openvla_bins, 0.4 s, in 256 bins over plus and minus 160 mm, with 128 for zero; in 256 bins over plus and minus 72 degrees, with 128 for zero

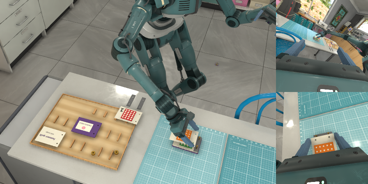R 236 189 1282, 62 67 40, -34 70 -63, 79. L 619 -318 1445, -61 63 -49, -76 -63 13, 110. Base. Camera 1136, 0 -67 -74

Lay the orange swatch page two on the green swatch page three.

139 132 127 129 127 130 169 128 128 128 128 128 128 255 128 128 128
